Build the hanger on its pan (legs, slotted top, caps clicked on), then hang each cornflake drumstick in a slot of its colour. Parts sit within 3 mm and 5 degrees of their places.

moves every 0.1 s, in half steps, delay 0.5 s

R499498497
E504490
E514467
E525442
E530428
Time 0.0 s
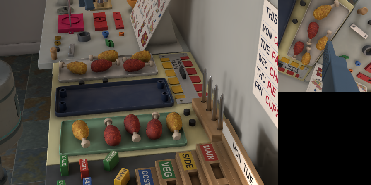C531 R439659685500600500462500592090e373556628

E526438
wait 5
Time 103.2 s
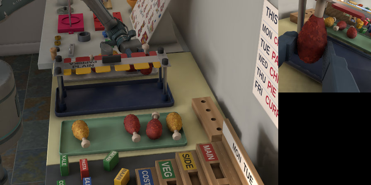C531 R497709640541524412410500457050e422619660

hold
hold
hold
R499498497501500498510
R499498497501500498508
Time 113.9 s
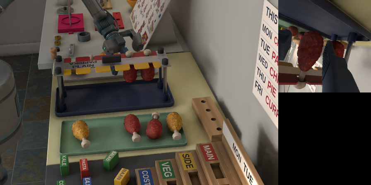C531 R488711643545547424585503553061e415603659

R517486550534460547500
R516488550534458543500
R511490554535458542500
R506492555534458544500
R497496559533456547500
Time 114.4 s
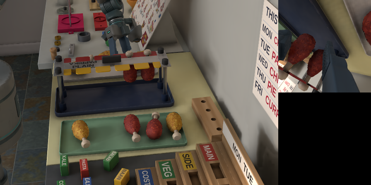C531 R485708654526578443564531571061e412592652

R487504560534454548500
R482520556533458547500
R483534546529466539500
R489538527519480525500
R493532511509490511500
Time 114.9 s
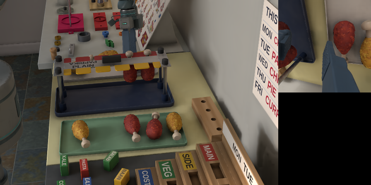C531 R489706668506596474521524595061e416591645

R494518501
hold
hold
hold
R498506498
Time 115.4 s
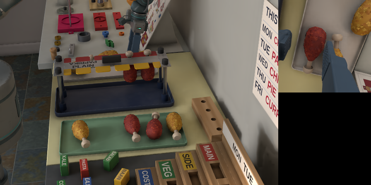C531 R486711681477597495484501599061e425605645

R498518498
R498534500
R498544500
R498540498
R497526495
R499510496
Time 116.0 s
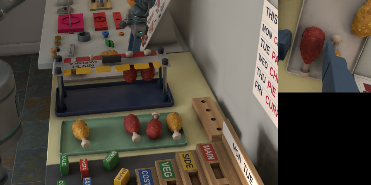C531 R485714681476597496483500599061e426607645

R498502498
R498498498
R498498498500500500485
hold
hold
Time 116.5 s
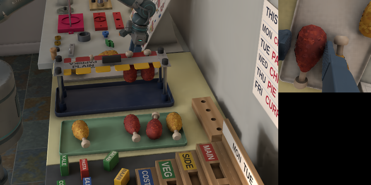C531 R486724681476597496483500599061e428613646

hold
hold
hold
R498496498500500500494
R498494498
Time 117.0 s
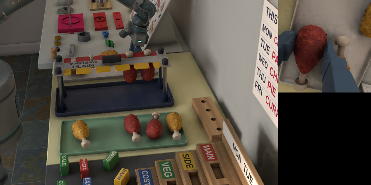C531 R486724681476597496483500599053e428613646

R498482498
R497468495498504498500
R498458487489518492500
R498458477476534484500
R496468467466550476500
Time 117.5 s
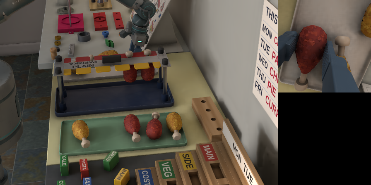C531 R486724681476597496483500599051e428613646

R495480460461558469500
R494488452459560461500
R489488447458554455500
R481482439458542448500
R474474433455530445500
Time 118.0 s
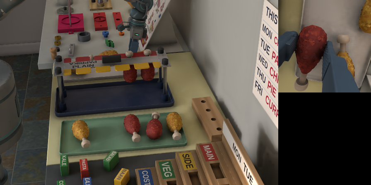C531 R485716677484598487506514599050e424604646

R467466425451518442500
R462464423446510440500
R466470429449508435500
R472480440454512432500
R479494452461516428500
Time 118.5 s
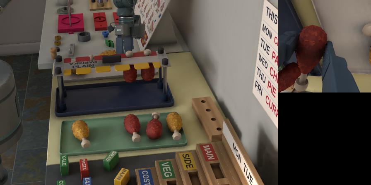C531 R483714665507591459552532579050e417597650

R485502460468516428500
R488504469479510442500
R493502477488504461500
R495498485494502480500
hold
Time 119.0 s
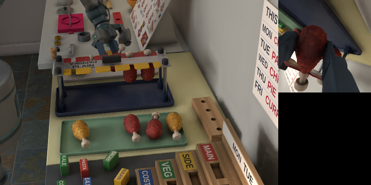C531 R475707648541553426577523559050e408594659

hold
R498498499
hold
hold
R504498483
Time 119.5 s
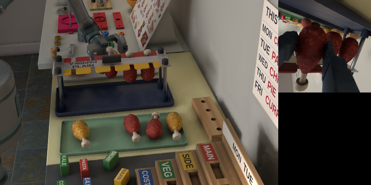C531 R473708643550525417586500552050e410607667

R506500468
R506500457
R503500454
R502500463
R500502474
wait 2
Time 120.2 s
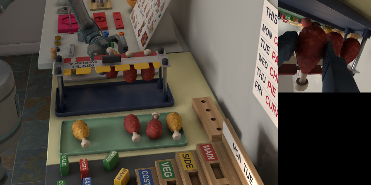C531 R474709640550525417586500552050e411607666

hold
hold
R499498497500500500510
R499498497500500500508
hold
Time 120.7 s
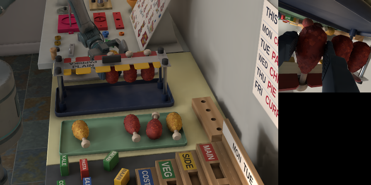C531 R475710633550525417586500552050e414606662

hold
hold
hold
hold
R500498500
R501498503
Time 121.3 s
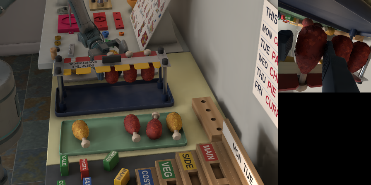C531 R475710633550525417586500552059e414606662

R492498516
R479496532502500501503
R464492555506500506500
R455488569512500515500
R450482570526498532500
R448476563539494549500
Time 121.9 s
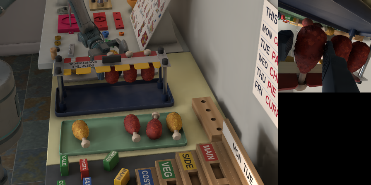C531 R475710633550525417586500551059e414607663

R438474558548486554500
R428478556552480555500
R418486557553472552500
R415494558554466548500
R414508563553462545500
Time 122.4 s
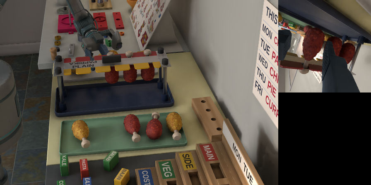C531 R465707649546542422584507553062e405600667

R421520568551460542500
R434532568543462536500
R450536557537468527500
R468536534524480517500
R484530514513490509500
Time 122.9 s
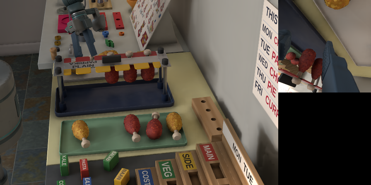C531 R446704664531586459563514576062e389573652

R494518502
hold
hold
hold
R497506497
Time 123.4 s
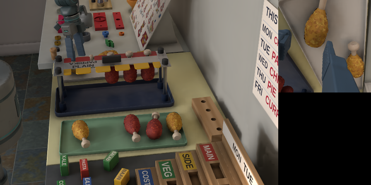C531 R433713678515599493539501592062e387568646

R497518497
R497534499
R497544499
R497540497
R498526494502500499484
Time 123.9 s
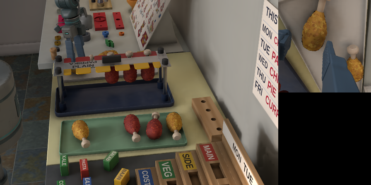C531 R433715678514599494538500592062e388570647

R497510493
R497502493
hold
hold
hold
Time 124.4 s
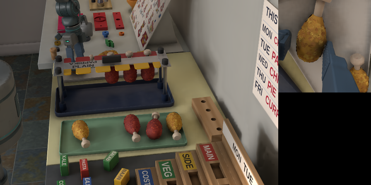C531 R433724678514599494538500593062e392575651

hold
hold
hold
R499484498500500500495
R501466497
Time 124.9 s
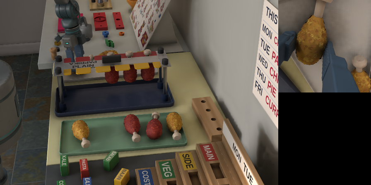C531 R432725678514599495538500592051e393575652

R501436491501500502500
R501410480504500505500
R504394462509502511500
R509392442513504521500
R514402425516506528500
R515410413518508531500
